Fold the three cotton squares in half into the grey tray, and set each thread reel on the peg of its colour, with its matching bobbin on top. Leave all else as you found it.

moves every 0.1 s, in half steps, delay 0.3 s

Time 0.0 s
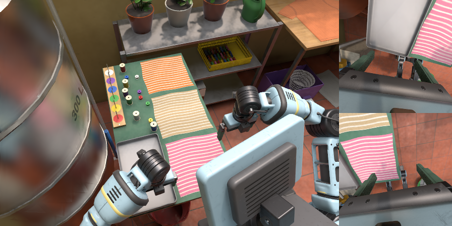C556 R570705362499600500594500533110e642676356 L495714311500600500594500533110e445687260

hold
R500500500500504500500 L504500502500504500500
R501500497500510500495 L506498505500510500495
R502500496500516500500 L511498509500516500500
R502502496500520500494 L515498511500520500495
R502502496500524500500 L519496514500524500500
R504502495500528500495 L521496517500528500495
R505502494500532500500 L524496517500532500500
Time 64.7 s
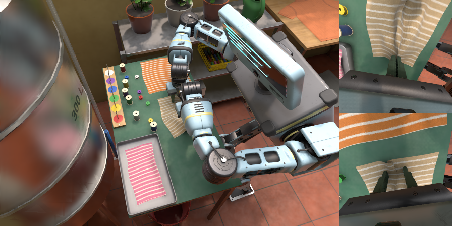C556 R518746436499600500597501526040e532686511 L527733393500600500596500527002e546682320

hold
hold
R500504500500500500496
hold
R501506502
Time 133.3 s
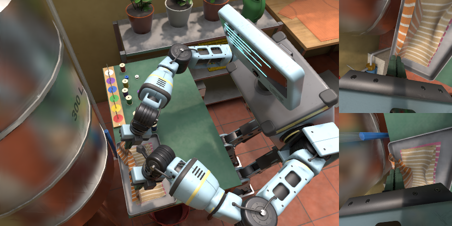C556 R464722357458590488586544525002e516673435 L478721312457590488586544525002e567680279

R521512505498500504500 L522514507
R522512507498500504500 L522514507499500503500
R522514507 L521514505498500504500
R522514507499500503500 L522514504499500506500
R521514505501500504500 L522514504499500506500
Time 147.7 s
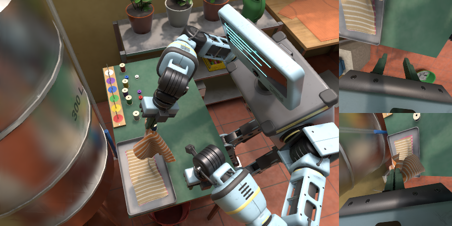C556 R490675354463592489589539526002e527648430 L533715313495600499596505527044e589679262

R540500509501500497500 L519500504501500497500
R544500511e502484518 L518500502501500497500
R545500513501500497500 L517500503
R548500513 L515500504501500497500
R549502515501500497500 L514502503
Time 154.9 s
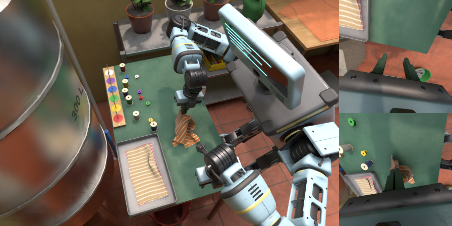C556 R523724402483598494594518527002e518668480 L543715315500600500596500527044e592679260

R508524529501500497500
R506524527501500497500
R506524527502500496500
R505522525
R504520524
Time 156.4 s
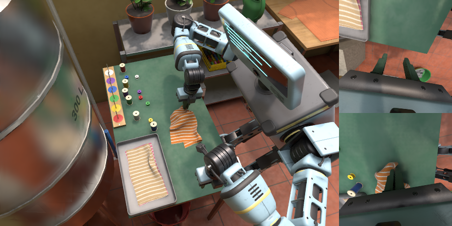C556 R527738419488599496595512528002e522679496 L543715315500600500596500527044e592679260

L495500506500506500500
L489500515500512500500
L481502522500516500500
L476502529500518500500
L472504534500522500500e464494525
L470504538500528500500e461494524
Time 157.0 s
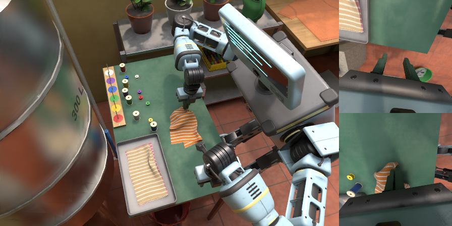C556 R527738419489599496595512528002e522679497 L541715317500600500598500522044e589679262

L468504541501530502500e459498528
L466506543501532502500e457500532
L467508544500534500500
L470508545500534500500
L472508544500532500500
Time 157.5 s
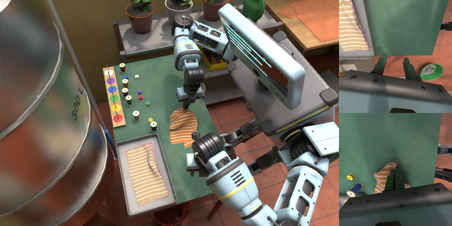C556 R527738419489599496595512528002e522679496 L533716327500600500600500497044e578678269

L472506544500532500500
L475508544501534502500
L478508542501534502500
L482508541500532500500
L485510542500532500500e475496531
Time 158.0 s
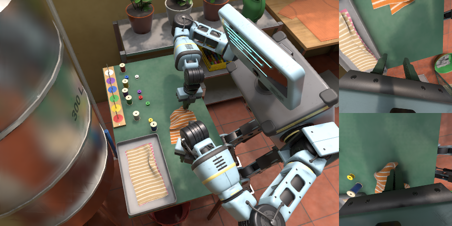C556 R527738419489599496595512528002e522679496 L524718339500600500594500466044e567680279

L485510542501534502500e479496529
L487508541501534502500e479504529
L488510540500534500500
L489510537500532500500
L489510537500532500500
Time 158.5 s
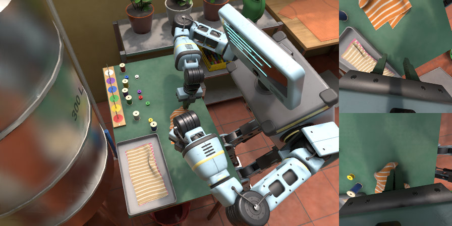C556 R527738419489599496595512528002e522679497 L519721350500600500578500437044e560680288

L492512537500532500500
L492514537500534500500
L492514537501534502500
L493516536501532502500
L492518534500532500500
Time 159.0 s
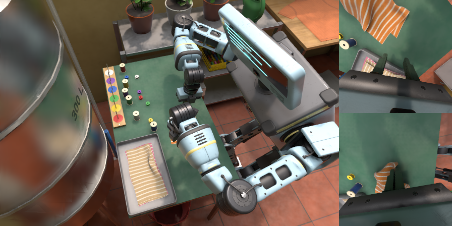C556 R527738419489599496595512528002e522679496 L516724361500600500555500416044e554682297

L492520534500534500500
L493522536500532500500e489504527
L494524533500526500500
L495524532501518502500
L498532528501508502500
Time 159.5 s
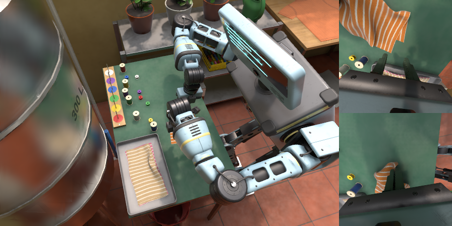C556 R527738419489599496595512528002e522679496 L514729371500600500525500403044e550685305

L499536523500502500500
L498532518
L500526514
L500514507
L499504503
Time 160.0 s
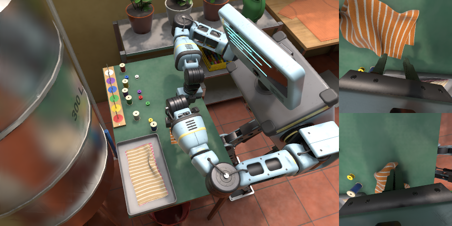C556 R527738419489599496595512528002e522679497 L513737378500600500514500401044e548689311

hold
hold
L500506500
L501514497
L501518497
L501516497
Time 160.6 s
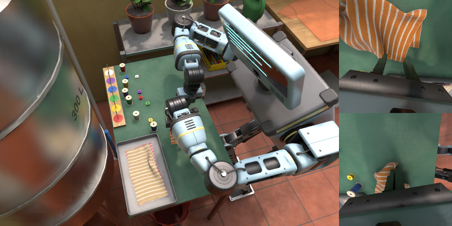C556 R527738419489599496595512528002e522679497 L513740380500600500514500401044e548690312

L501516497
L501516497
hold
hold
L500500500
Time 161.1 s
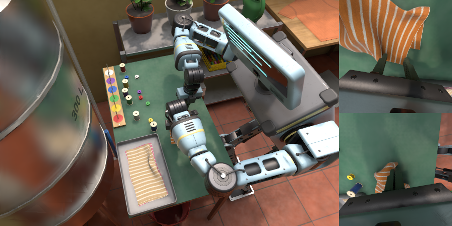C556 R527738419489599496595512528002e522679497 L513745379500600500514500401044e548693311

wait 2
L500506500
L500510500
L500512500
L500510500
L500510500
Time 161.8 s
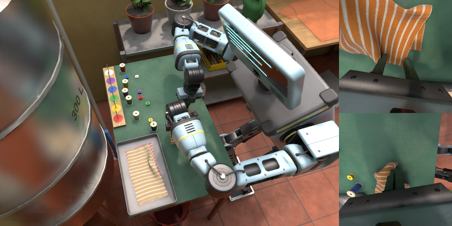C556 R527738419489599496595512528002e522679497 L513747379500600500514500401044e548694311

hold
hold
L500508500
hold
L500506500
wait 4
L500508500
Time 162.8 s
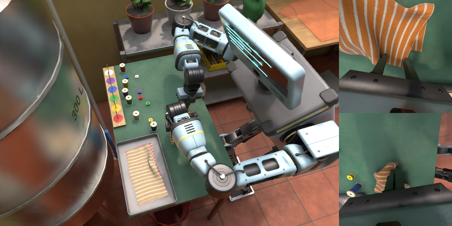C556 R527738419489599496595512528002e522679497 L513747379500600499514500401044e548694312

L500508500500500500500
hold
L500506500
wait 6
L500508500499500498500
hold
L500506500500500500494
hold
hold
L499508498
L499508498500500500497
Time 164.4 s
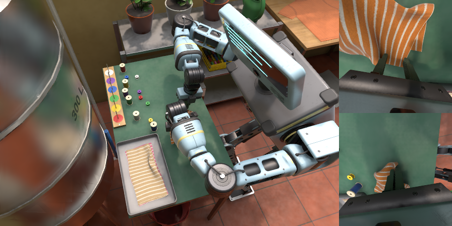C556 R527738419489599496595512528002e522679497 L513747379500600499514499401039e548694312

hold
L500506500
hold
L500506500499500498495
hold
hold
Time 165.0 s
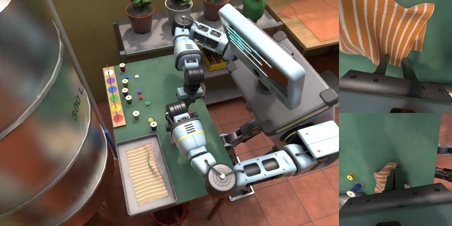C556 R527738419489599496595512528002e522679497 L513747379500600499514499401036e548694312

L500508500500500500500
L500508500500500500497
hold
L502506499
hold
L500506500500500500496
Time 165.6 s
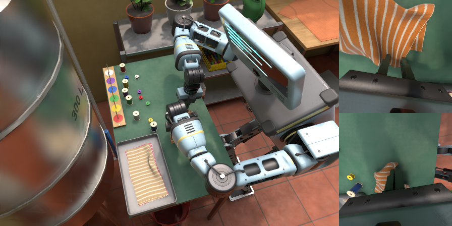C556 R527738419489599496595512528002e522679497 L513747379500600499514499401029e548694312

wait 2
L500508500
L500508500499500498496
hold
L502506499
hold
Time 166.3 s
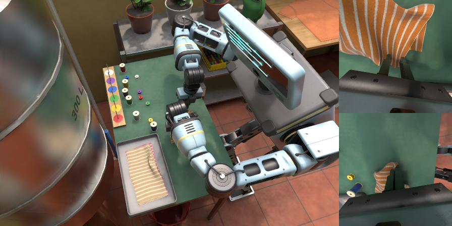C556 R527738419489599496595512528002e522679497 L513747379500600499514499401023e548694312

L501506497500500500496
hold
L500508500
hold
L500506500499500498496
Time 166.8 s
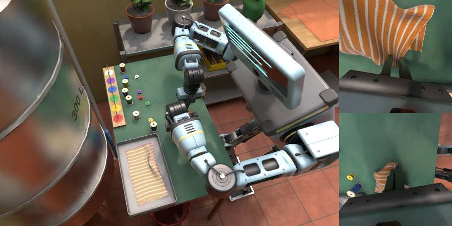C556 R527738419489599496595512528002e522679497 L513747379500600499514500401019e548694312

hold
hold
hold
L501508497500500500496
hold
hold
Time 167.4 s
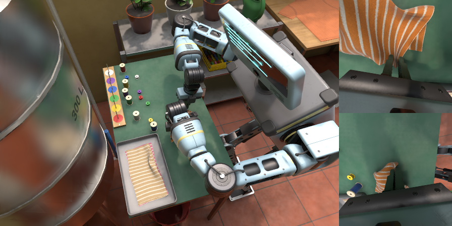C556 R527738419489599496595512528002e522679497 L513747379500600499514499401015e548694312

L500506500
L500506500499500498497
hold
hold
L501508497
L501508497500500500497
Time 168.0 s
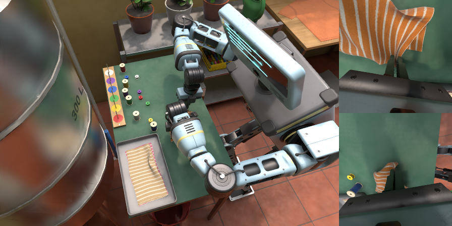C556 R527738419489599496595512528002e522679497 L513747379500600499514499401008e548694312

hold
L500506500500500500505
hold
L500506500499500498495
hold
L500508500
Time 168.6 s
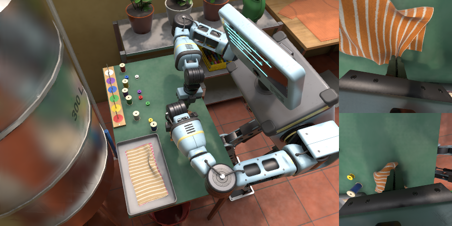C556 R527738419489599496595512528002e522679497 L513747379500600500514500401004e548695312

hold
L502506499
L500506500500500500500
hold
hold
L500508500
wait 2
R500496500 L504496499
R500490500502500499500 L506484498
R500484500 L509468499
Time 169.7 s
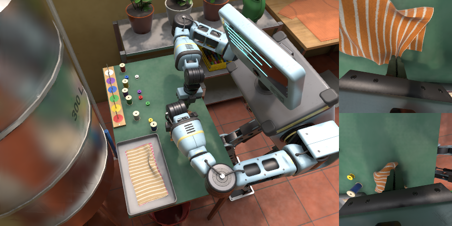C556 R527738419489599496595512528002e522679497 L513747379500600499514499401002e548695312

R503480501501500497500e504480502 L512458499501500497500
R504476502501500497500e505478504 L516450501
R504474502502500496500e502486503 L520446501501500497500
R504472502 L523444501502500496500
R502472503501502497500 L523444501502500496500
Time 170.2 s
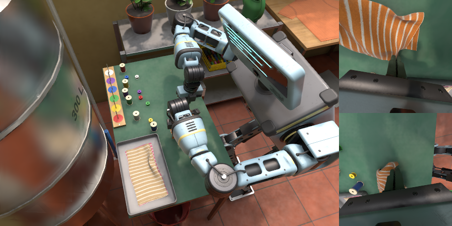C556 R527734419490599497596510528002e523675497 L516738379501600500514500401002e548690311

R505474504501502497500 L526446502502500496500
R505474504502500496500 L529446504501500494500e501468502
R505474504 L532446505501500494500e504450499
R505476504501500497500 L533448506501500494500e506446498
R506476505501500497500 L536448507501500494500e507460500
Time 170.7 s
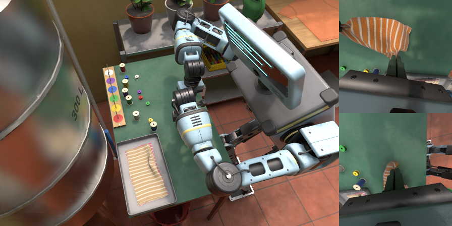C556 R528726420493600498596507527002e524672497 L523723380505600502514501401002e549683310

R506474505502500496500 L539450507501500494500e506470501
R506476505502500496500 L540452509501502494500e510454500
R508476504502502496500 L541452511501502494500e513448501
R508476504504502495500 L542452512501502494500e511458505
R508474502 L542452512501500494500
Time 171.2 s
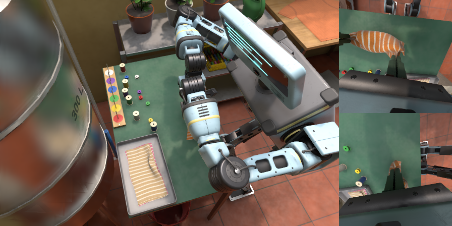C556 R530719421495600498596505528002e526669499 L533709381510599503515502401002e551670309

R508472502505502497500 L544456511501500494500
R510472500 L545456513501502494500
R512472499507502495500 L546458514501502494500
R512472499 L545460513500502493500
R510474500 L541466511500500493500
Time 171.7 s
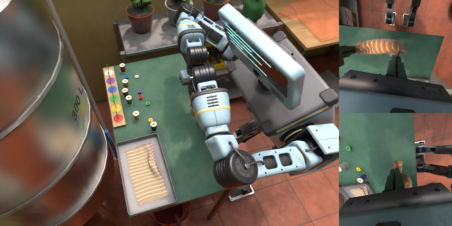C556 R533711422497600497596503528002e527666499 L544696385515599506515503401002e553662310

R510478500503502498500 L537472508501500494500e506480505
R508484502 L529478507502500496500e506486501
R506488501 L521484505502500496500e504490502
R503494501 L511492502
hold
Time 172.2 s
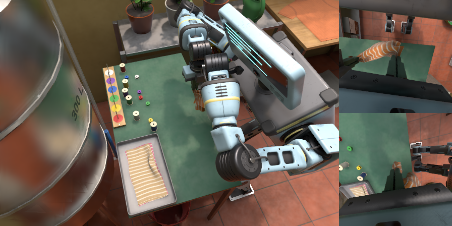C556 R536705422499600500596501527002e527662497 L555687388519598507515504401002e555657312

L500500500
hold
hold
hold
hold
